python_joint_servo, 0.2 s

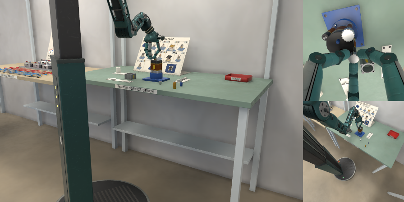R joints -46 27 84 -32 -87 -130, 453 307 1002, -1 0 -100, -99 17 1, 17, tips 0 -16 151, 15 9 151, -14 8 150. Torso joints 826. Base. Camera -300 -1184 1166, 43 86 -26, 89 -45 0
arm.servo_j([-0.807, 0.465, 1.474, -0.558, -1.518, -2.261])
arm.gripper.move(0.017)
arm.move_thumb(0.000, -0.016, 0.151)
arm.move_index(0.015, 0.009, 0.151)
arm.move_middle(-0.014, 0.008, 0.150)
torso.move(0.826)
base.move(0.000, 0.000, 0.000)

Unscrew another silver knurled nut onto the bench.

arm.servo_j([-0.744, 0.395, 1.598, -0.264, -1.346, -2.759])
arm.gripper.move(0.002)
arm.move_thumb(0.000, -0.007, 0.147)
arm.move_index(0.003, 0.002, 0.145)
arm.move_middle(-0.003, 0.002, 0.145)
